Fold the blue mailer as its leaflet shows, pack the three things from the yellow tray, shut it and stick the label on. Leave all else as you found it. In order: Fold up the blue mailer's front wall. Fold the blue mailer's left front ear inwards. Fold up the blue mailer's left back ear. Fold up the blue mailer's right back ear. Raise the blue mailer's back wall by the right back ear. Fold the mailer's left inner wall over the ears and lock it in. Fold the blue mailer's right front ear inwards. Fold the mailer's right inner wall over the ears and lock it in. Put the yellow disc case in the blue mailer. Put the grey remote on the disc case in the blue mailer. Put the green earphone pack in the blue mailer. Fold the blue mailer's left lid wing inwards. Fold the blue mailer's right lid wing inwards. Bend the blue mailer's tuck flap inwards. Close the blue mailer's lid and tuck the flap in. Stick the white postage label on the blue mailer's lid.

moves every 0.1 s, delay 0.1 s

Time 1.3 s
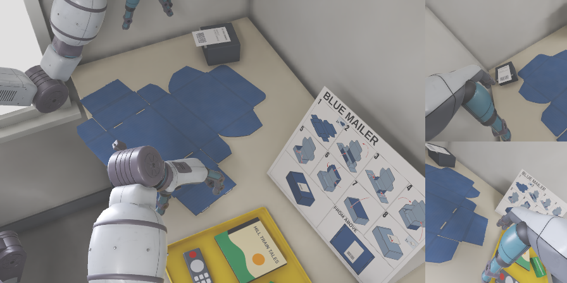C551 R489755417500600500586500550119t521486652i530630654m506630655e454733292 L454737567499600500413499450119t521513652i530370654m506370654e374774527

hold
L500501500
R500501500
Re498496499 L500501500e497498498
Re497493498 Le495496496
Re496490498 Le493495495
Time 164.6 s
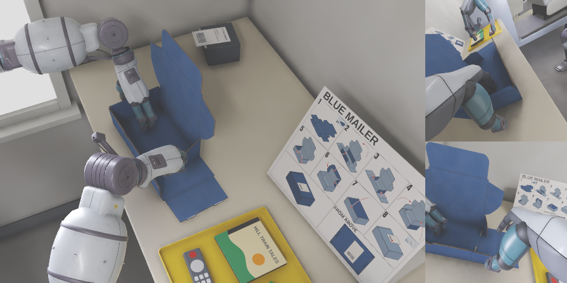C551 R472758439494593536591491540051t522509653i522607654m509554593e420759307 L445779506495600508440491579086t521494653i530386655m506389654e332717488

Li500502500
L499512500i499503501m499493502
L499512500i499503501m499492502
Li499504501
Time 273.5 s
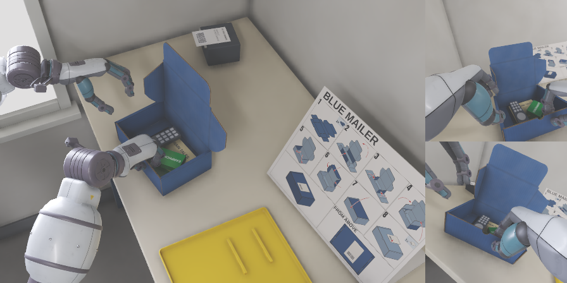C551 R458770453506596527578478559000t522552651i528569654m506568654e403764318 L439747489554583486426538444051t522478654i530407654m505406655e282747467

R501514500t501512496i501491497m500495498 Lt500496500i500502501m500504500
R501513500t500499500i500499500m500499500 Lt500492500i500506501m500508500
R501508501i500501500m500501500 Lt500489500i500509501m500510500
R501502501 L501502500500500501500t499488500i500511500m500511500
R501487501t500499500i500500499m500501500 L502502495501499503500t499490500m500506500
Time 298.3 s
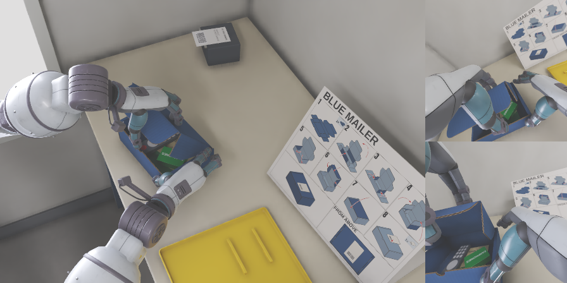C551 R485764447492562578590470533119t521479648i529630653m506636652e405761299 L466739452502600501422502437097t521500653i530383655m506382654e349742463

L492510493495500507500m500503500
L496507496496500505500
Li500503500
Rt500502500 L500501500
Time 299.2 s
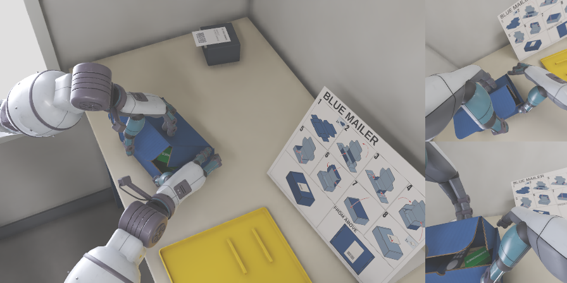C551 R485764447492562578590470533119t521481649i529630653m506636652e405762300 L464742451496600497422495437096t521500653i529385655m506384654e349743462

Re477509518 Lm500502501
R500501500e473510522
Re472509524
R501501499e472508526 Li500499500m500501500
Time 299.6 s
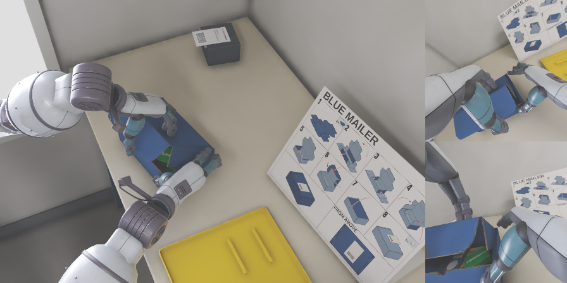C551 R485764447492562578590470533119t521481649i529630653m506636652e395765308 L464742451496600497422495437095t521500653i529385655m506384655e349743462

Re472507527
Re472506529
R500501500e475505527
R500501500e484503517
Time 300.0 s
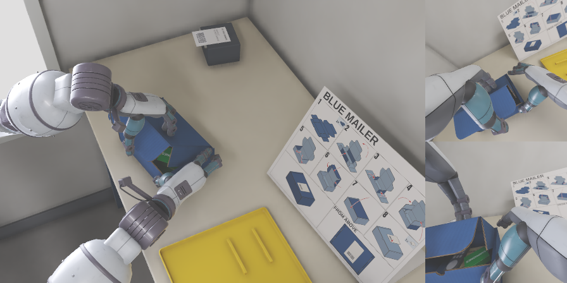C551 R485764447492562578590470533119t522481649i529630653m506636652e385768319 L464742451496600497422495437096t521500653i529384655m506384655e349743462

R500501500e494501506
Rt500500501e499500501
Lm500500499
hold
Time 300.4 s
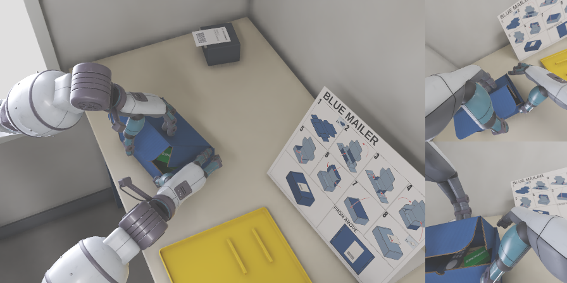C551 R485764447492562578590470533119t522480649i529630653m506636652e383768320 L464742451496600497422495437096t521500653i529384655m506384655e349743462

hold
R500500499t499500499i500506496m500501499e504499495
R501499498t499494497i500509495m500504497e508499490 Li501500500
R502500497499500500500t500490494i500511493m500508495e513498486
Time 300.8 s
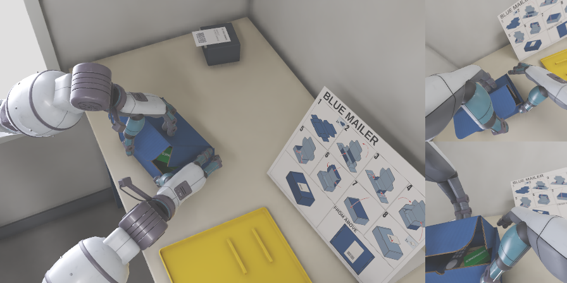C551 R485764447492562578590470533119t521480649i529635651m506637651e385768319 L464742451496600497422495437096t521500653i530384655m506384654e349742462

R503502497498499502500t507488493i500512492m500510493e517497486 Lm499501501
R503504500497497503500t501489493i500512491m500511492e523496487
R503507502496495504500t496491492i500511490m500511491e530494487
R503510504494493506500t496490490i500511490m500510491e538491486
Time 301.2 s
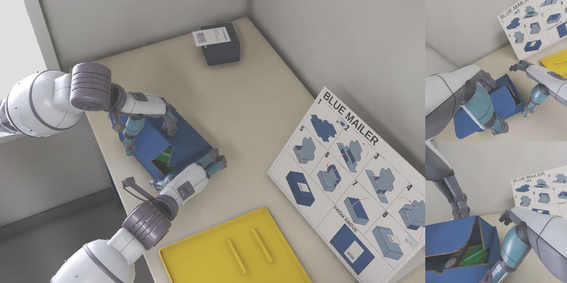C551 R486767446485565574589476539119t521463639i530651639m506652640e393766313 L464742450496600497422495437096t521500653i530384655m505384655e349743462

R503508507493491506500t499491490i500510490m500510490e541488491 Lm500501500
R503506508492489507500m500507493e543486498
R502504510491488508500e544485503
R502501510492485508500t500498499e546483506 Lm501501500
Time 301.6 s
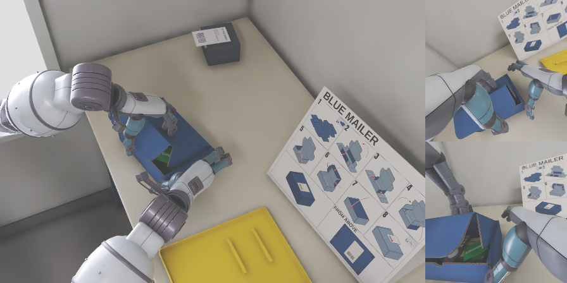C551 R486770449471570565585488551119t521457631i530659631m506660632e410761311 L464742451496600497422495437096t521500653i530384655m505384655e349742462

R501501511493483507500t500499499i500501500
R499502510495483506500
R496504510497485504500
R494505509498489503500
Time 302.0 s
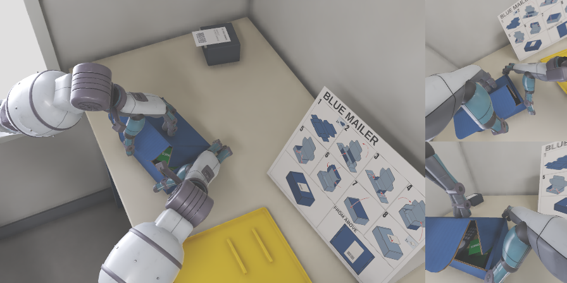C551 R485771452452572550572499570119t521456630i530660630m506660631e425754315 L464742451496600497422495437096t521500653i530384655m506384655e349742462

R494505507499493502500
R494505505500496501500
R496505504
hold
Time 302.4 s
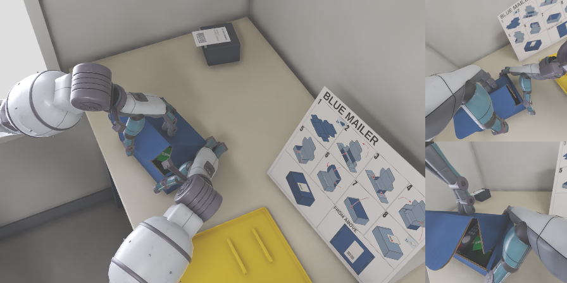C551 R483773454447571546566501575119t521455629i530660630m506660631e427753318 L464742450496600497423495437096t521500653i530384655m506384655e349742462

Lm500501500
R499501501
Rt501501501i500499500
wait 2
Rt501501501 L501501501499500501500
L503502503
L505504504499500502500
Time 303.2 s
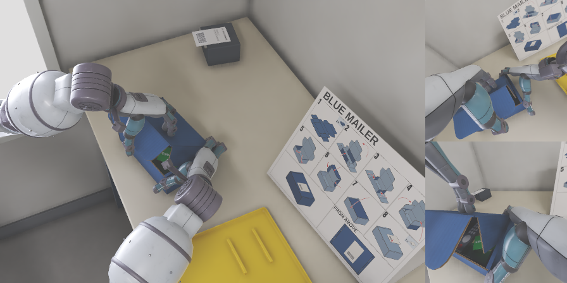C551 R483773454447571546566501575119t521455630i530660630m506660631e427753318 L465742451495600496423494437096t521500653i530384655m506384654e350742462

L505506504500500500500
Rt501502501 L505507504501500498500
Ri500500501 L503510504504500495500
L503511504506500493500
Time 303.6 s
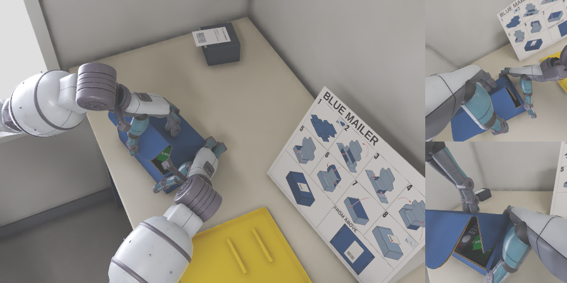C551 R483773454447571546566501575119t522455630i530660630m506660631e427753318 L467745452498600499422497437096t521500653i530384655m506384654e349743462

L504513504507500491500
L505514505507500491500
Rt500501501 L507515506505500493500t501499500
Ri500498501 L509515508504500495500
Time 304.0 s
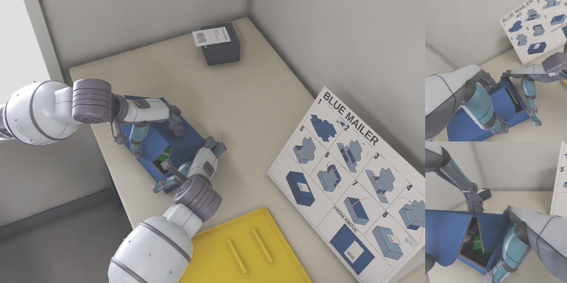C551 R483773454447571546566501575119t522456630i530661630m506660631e427753318 L469749454508599507423511437097t521501653i530384655m506384654e342746462

L511514509502500497500
L511513509
L509509507499500500500t501497501
L506507505m500499500
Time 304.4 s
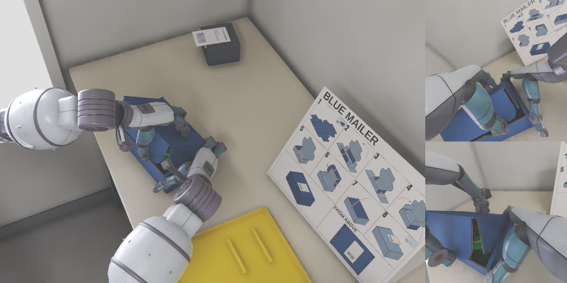C551 R483773454447571546566501575119t522455630i530660631m506660631e427753318 L473754458511599509423514438098t521502653i530384655m506384654e342746462

L504504503
Ri500499500 L502503502500500500500t501496501
hold
hold
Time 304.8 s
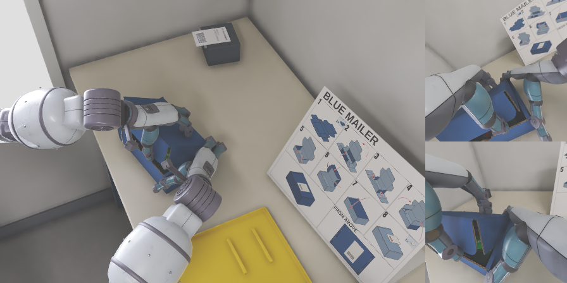C551 R483773454447571546566501575119t522455630i530659630m506660631e427753318 L474755459510599509423513438097t521501654i530384655m506383654e343746462

Lt501498500
Lt500496500i499503500m500502500
Rt500502501 L501502501t500495500i499504500
L501503501t500494501i500505501m500503500
L500505501500501500500t500494501m500503500
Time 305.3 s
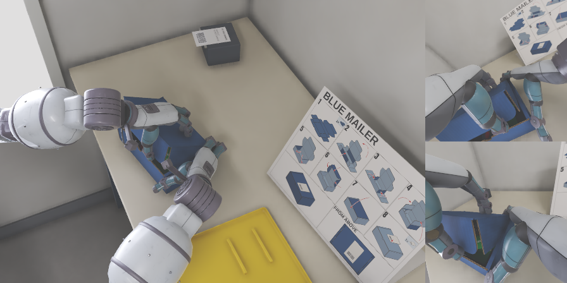C551 R483773454447571546566501575119t521456630i530659630m506660631e427753318 L475755459510599509423514438094t521500653i530386655m506385654e343746462

Ri499500501 L500507501499501501500t500496500i500503500
L499509501499501502500t500497500i500502500
L499509501498501503500t500499500i500501500m500501500
Ri500499501 L498508499497500504500
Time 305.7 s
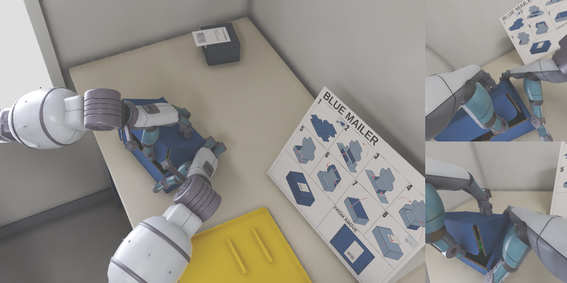C551 R483773454447571546566501575119t521456630i530661630m506660631e427753318 L474757459510599508422513439092t521499653i530388655m506386654e342746462

Rt500501500 L497507499496500505500t500499500i500499500e504498502
L496507497496500505500e502498502
Rt501500500 L494509496t500499500m500502501
Rt501500500i500498501 L493511495
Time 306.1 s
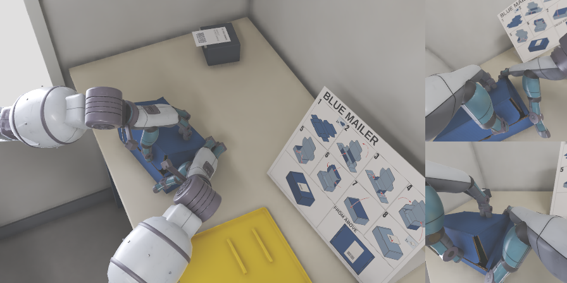C551 R483773454447571546566501575119t521456630i530661630m506660631e427753318 L473757458507600506421509439096t521499653i530383654m506381653e343745463

L492513494
Rt501500500i499498501 L492515494t500501500i500503501m500505501
L492517494m500509501
L492519495i500508502m500512502
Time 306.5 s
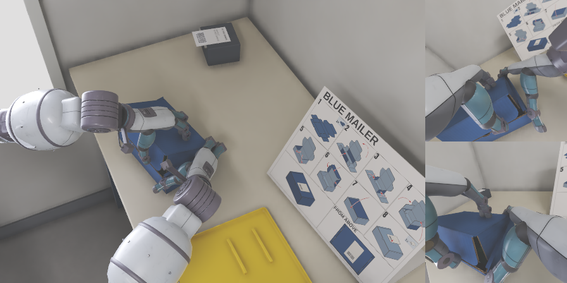C551 R483773454447571546566501575119t521456630i530660630m506660631e427753318 L471758456509599507422511439105t521500653i530376653m506373653e340746462

L493520496i500512502m500516502
L494520497495500506500i500515503m500520503
L495520497i500518503m500523503
Li500520503m500526502
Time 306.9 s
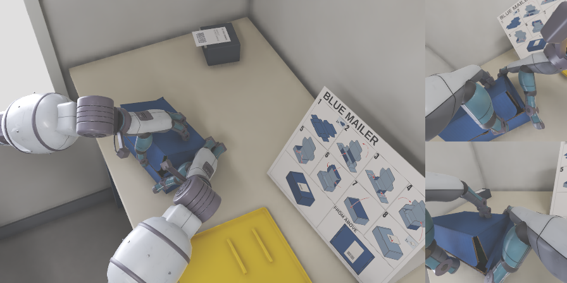C551 R483773454447571546566501575119t522456630i530660630m506660631e427753318 L470759456511599509422514439108t521500653i530373653m506371653e338747462

Li500522503m500528502
Li500524503m500530502
Li500524502m500531501
Li500524502m500532501
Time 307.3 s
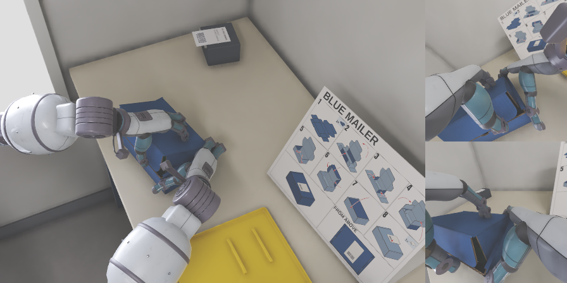C551 R482773454447571546566501575119t522455630i529659631m506660631e427754318 L470758456512599509422515439101t521500653i530381654m506377654e338747462

Ri500501500 Li500521502m500530500
Ri500501499 L496522498m500528500
R502499502
R501499502t499500500 L496521498t501494501m501526500
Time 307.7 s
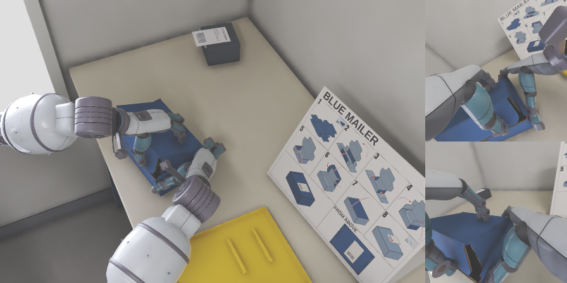C551 R482773454447571546566501575119t522455630i529659631m506660631e427753318 L470758456512599510422515440099t521505653i530387655m506383654e338747462

R500499501500501500500 L496520498t501493501i500514501m501526500
R498499500 L496516498493500508500t501492501
R496499499t501500500 L496512498t500491501i500512501
R495499498500502500500 L497508498494501507500
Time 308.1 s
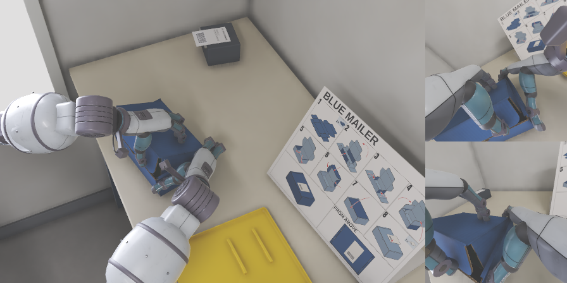C551 R481773454447571547567501574119t520455629i529660630m506660631e426754317 L470757456511599509421514440096t521505653i530391655m506387655e338747462

R495498498 L499504499t500490501i500507500
R496499499 L501500500494500506500t500489501i500503500m500517498
R497499500499501500500t502501501 L503494502495500505500i501497500m500512498
R497502500 L504498503495500506500t501489501i500489499
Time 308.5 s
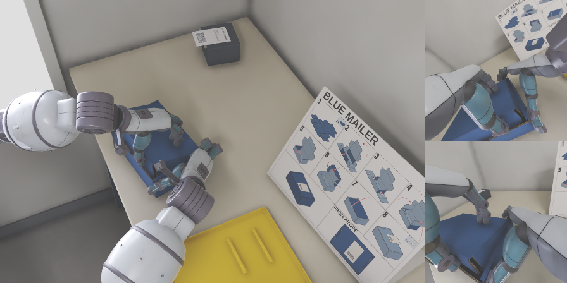C551 R480772453448571548568500573119t519455630i529660630m506660631e424755315 L470756455507600506420509440084t520502653i530397656m506399655e341746463

Rt504501501 L505501504495500505500i500488499m500503499
L506504504496500504500t502490501m500500501
L505506504t503491501m500496501
L503509502499500501500i500498500m500493502
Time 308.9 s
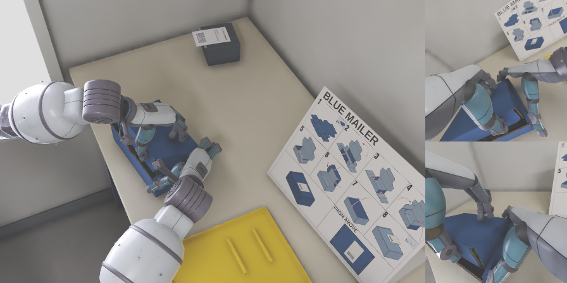C551 R479771453449571548568501573119t521456630i529660630m506660631e424755315 L471755457502600502419503441086t519500653i530385655m506402654e345744463

Rt503500500 L501511500500499499500m500490502
L500512499501499498500t504492501m500487501
Rt502499499 L499511499501499498500t504492502m500487501
L499509499501500498500t505493502m500490500
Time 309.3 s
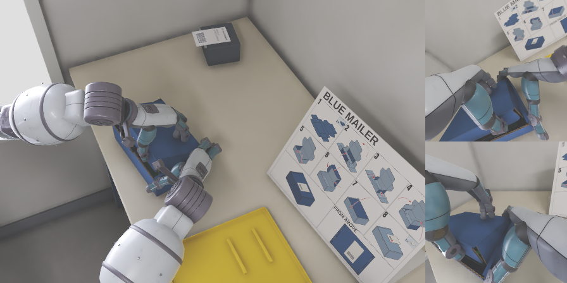C551 R479772453448571547568501573119t522456630i529660630m506660631e424755315 L471757457504600504420506441091t520498653i530384655m506389655e342745463

L499508499m500493500
Lt504496501
Rt501499499i501500500
Lt504497500
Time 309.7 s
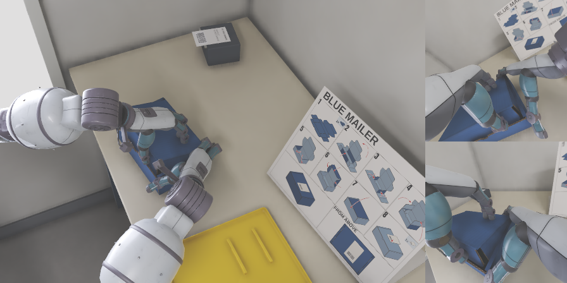C551 R479772453448571547568501573119t522456630i529660630m506660631e424755315 L471759457506600505420508441095t521497654i530384655m506380655e341746462

L500503500m500501500
Rt500499499 Lt503498500
Lm500502500
Lm500503500
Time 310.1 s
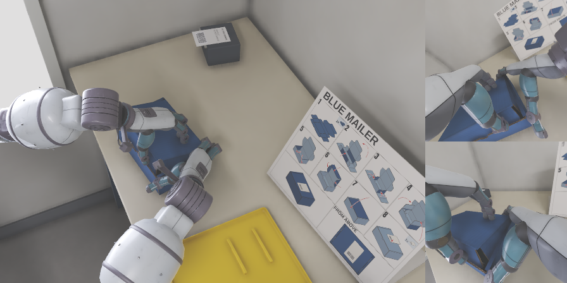C551 R479772453448571547568501573119t522455630i530660630m506660631e424755315 L471759457506600505420508441097t522499654i530383655m506380655e341746462

Lt502498500
Lt502503500i500495499m500499499
L499503499t502506500i500493499m500497499
L498504499500500500500t502506500i500494500
L496504498500502500500t499505499i500498500m500497500e494500504
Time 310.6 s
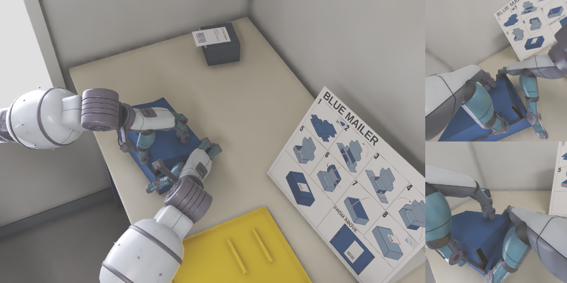C551 R479772453448571547569501573119t522455629i530660630m506660631e424755315 L471759456506600505420508441105t524503654i530378654m506379654e340746462

Rt500501500 L495505498t498502500e493500505
L494506498499502501500i500501500m501500501
R500501500 L494507498
L495507498498501502500i500502501
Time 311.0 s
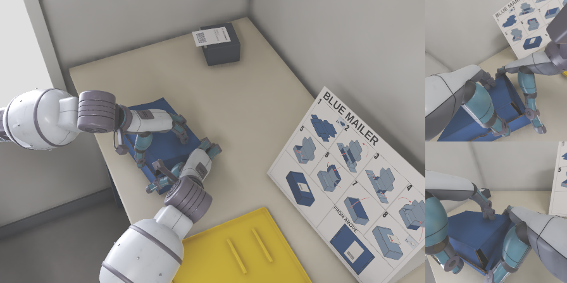C551 R479772453448571547568501573119t521456630i530660630m506660631e424755315 L469760456507600505418509443111t522507653i530376654m506374654e338746464

L495506497498501503500t499500500m500504502
L492503497
L486499495i500502501m500507502
Rt501499499 L478497493m500508501
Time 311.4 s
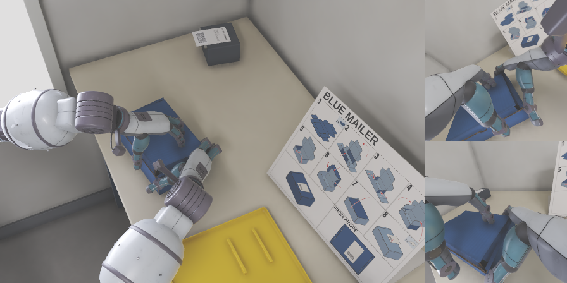C551 R479772453448571547569501573119t521456630i530660630m506660631e424755315 L466760454505600505417507444111t521507653i530378655m506373655e336747464

L471497491i500501500m500508501
L466499491m500507500
L466502491m500506500
L471504492i500499500
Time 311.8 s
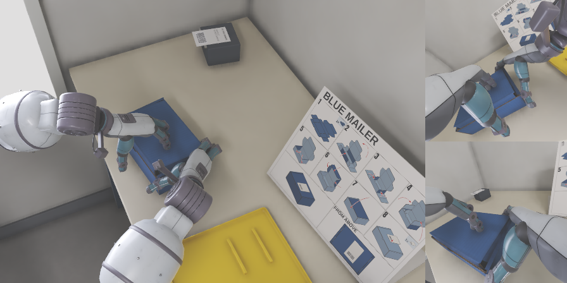C551 R479772453448571547569501573119t521456630i530660630m506660631e424755315 L455759451505600504417507444107t521507653i530379655m506379655e326750464

L478507494m500503500e481502502
L486509497499500501500i500499500m499501500
L492510499
L496509500m499499500
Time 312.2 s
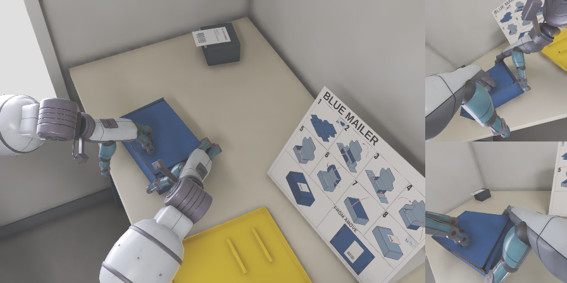C551 R479772453449571547569501573119t521456630i530660630m506660631e424755315 L447762449505600504417506444107t521507653i530378655m506381655e319750464

L498508500
Lm500498500
L500505500m500498500
L500505500m500498500
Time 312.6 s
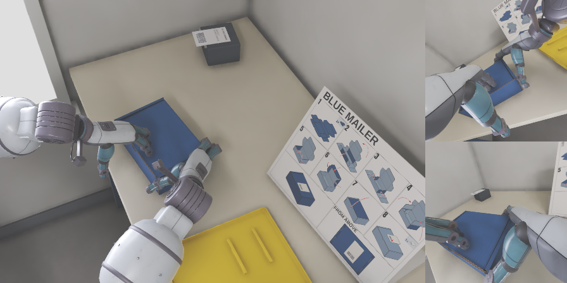C551 R479772453449571547569501573119t521456630i530660630m506660631e424755315 L446763449505600504417507444108t521507653i530378655m506380654e318751464

Rt502499499 Lm500497500
hold
hold
hold
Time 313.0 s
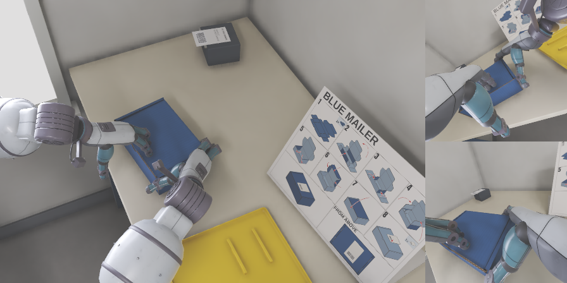C551 R479772453448571547568501573119t522455630i530660630m506660631e424755315 L446763449506600505418507444108t521507653i530378655m506379654e318751464

R502498499t501499499 L501500501m500497501
R504495496 L501496501
R507488492 L501490501
R509481488t499500500 L501483500m501500500
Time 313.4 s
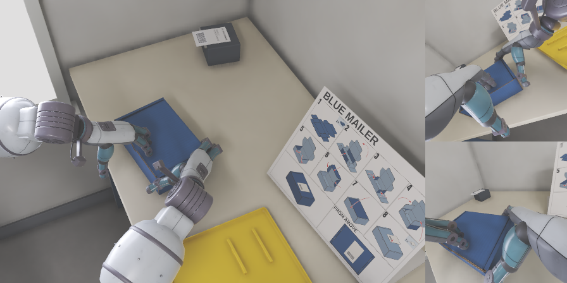C551 R481769451449571547569501573119t522455630i530660630m506660631e425755314 L446761449505600504417506444110t521507653i530378655m506376655e319751464

R510474485 L500480500m500502500
R510472484 L500481500
R509475487 L500486500
R505481491 L500490500
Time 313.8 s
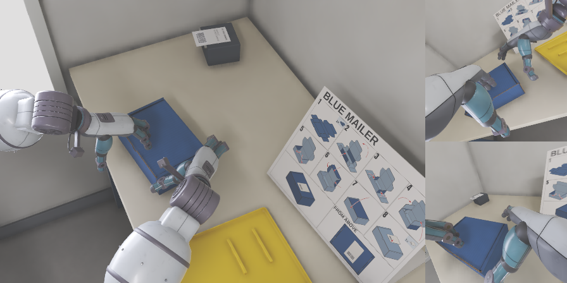C551 R485758445449571548569501573119t521455630i530660630m506660631e429752310 L447754449505600503417506444109t521507653i530378655m506378655e322749465

R502491496
L500498500
hold
hold
hold
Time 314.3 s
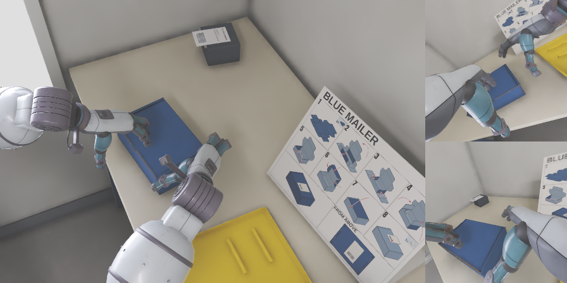C551 R485757444449571547569501573119t521455630i530660630m506660631e430751309 L446753449504600503417506444109t521507653i530378655m506378655e323749466

R500499501499499498500t500504503i499496504m500497504 L501500507501500499500t500497500i500502500m500503500
R500497504497497496500t500507507i499493507m500493507 L503499517503501498500t500494500i500506500m500507500
R500494508494494493500t500510510i500490510m500490509 L507498531506502495500t500491500i500509500m500510500e489491517
R501493511491492490500t500511509i500489509m500489509 L510498543508502493500t500490500i500510500m500511500e484488522
R501491512489490488500t500511508i500489509m500489509 L511498551509502492500t500490500i500510500m500511500
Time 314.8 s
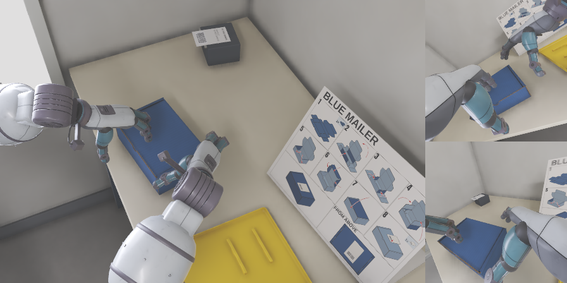C551 R485755446452579538563501577119t521465639i530650640m506651641e436748312 L449752460510599510417514446090t521498654i530387655m506388655e320746471

R501490513488490487500t500510506i500489509m500489509 L512496555510503491500t500490500i500510500m500511500
R500490513488489487500i500489508m500489508 L512496555511503490500t500490500i500510500m500511500
R500491513488489487500t500504502i500488507m500488507 L512497556511503490500t500491500i500510500m500511500
R500490513488489487500t500502501i500488506m500488505 L512497555511503490500t500491500i500510500m500511500e481487517
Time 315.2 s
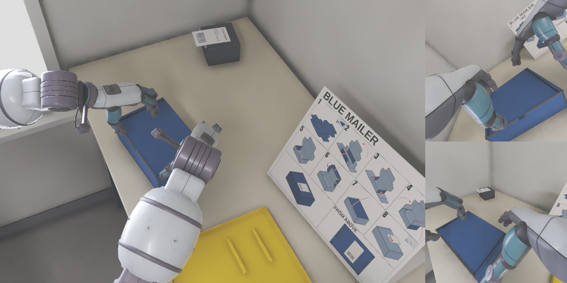C551 R486752450464592518552504586119t521475645i530637650m506637651e447740320 L455750483522595524418531453065t521486654i530399655m506401655e313741479

R500490513488490486500t500503502i500489505m500488503 L512497557511503490500t500491500i500511500m500511500
R500490514489490486500t500506504i500489503m500489502 L512497557511503490500t500491500i500511500m500511500
R499491514489489487500t500508505i500489501m500490501 L512498556511503490500t500491500i500511500m500505500
R499492513489489488500t500510505i500490500m500490500 L512497556511503490500t500490500m500506500
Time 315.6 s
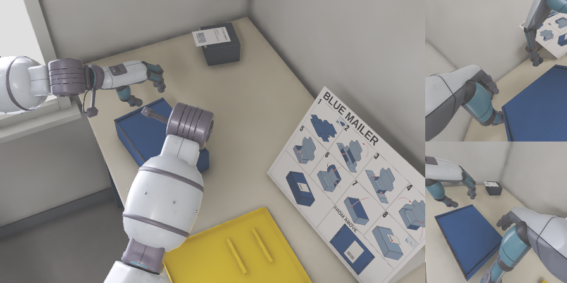C551 R487749454479598500542509591119t521479648i530624655m506624655e455731329 L460749503534588535420546461044t521477654i530411655m506413655e308737484

R500492511490491489500t500511504i500491500m500490500 L512497556511503490500t500499499i500503499m500502499e495493508
R499495508492493491500t500512503i500491500m500489500 L512497557511503490500t501490498i500509498m500507499
R500496505495495494500t500510501i500490500m500489500 L512497556511503490500t500498500i500501500m500502500
R500498503497498497500t500509500i500490500m500489500 L512499555510503491500t500497500
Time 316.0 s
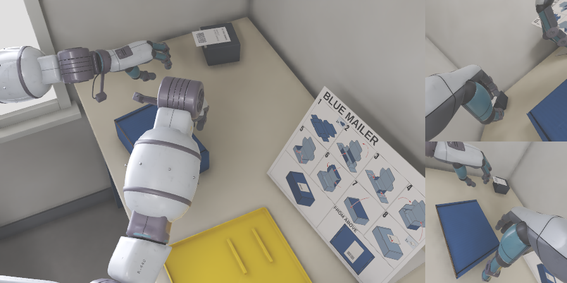C551 R487746458495599485532516594094t521495654i530610655m506609655e459725336 L466747529547575546427563474026t522467653i530421654m506419654e307734487

Rt500509500i500489500m500489500 L511501553509503492500t500499500i500499500m501500500
R500501500500500500500t500510500i500489500m500489500 L510505551507502494500t500499500i500499500m500499500
Rt500511500i500489500m500489500 L509510548505501495500
Rt500510500i500489500m500489500 L508513546
